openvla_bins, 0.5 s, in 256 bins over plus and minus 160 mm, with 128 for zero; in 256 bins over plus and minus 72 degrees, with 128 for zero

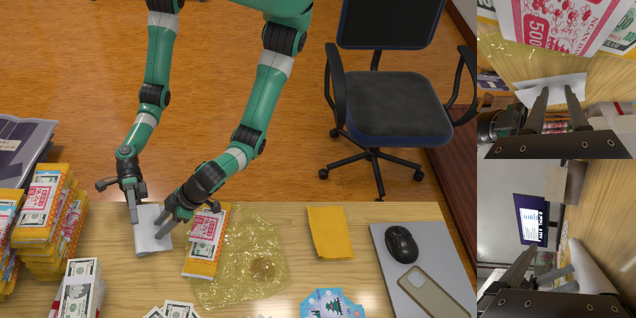R -261 179 1077, 27 76 -60, -5 63 78, 79. L -213 186 1119, -60 59 54, 17 75 -63, 32. Base. Camera 998, 2 -65 -76

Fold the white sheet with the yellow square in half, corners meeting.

128 127 127 128 128 128 254 128 130 131 128 128 128 102 128 128 128
